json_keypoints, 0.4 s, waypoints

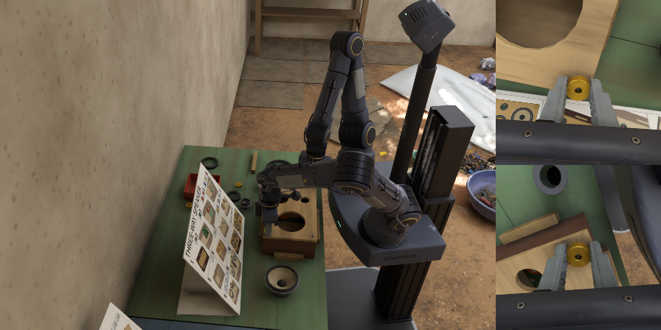R 240 -121 109, 0 0 -100, -87 50 0, 24. L 447 106 111, 0 0 -100, 9 100 0, 23. Base. Camera 655 1145 1209, -10 -78 -61, -99 13 1
{"right": {"points": [239.8, -120.7, 229.0, 259.1, -132.0, 109.0, 221.0, -110.1, 108.9]}, "left": {"points": [446.5, 105.6, 230.6, 448.8, 127.3, 110.6, 445.0, 84.0, 110.6]}, "base": [0.0, 0.0, 0.000]}

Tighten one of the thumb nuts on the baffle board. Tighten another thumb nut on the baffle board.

{"right": {"points": [239.8, -119.9, 229.5, 265.5, -135.0, 109.6, 214.5, -105.5, 109.5]}, "left": {"points": [446.6, 105.3, 231.0, 449.3, 134.5, 111.0, 444.5, 76.2, 110.9]}}
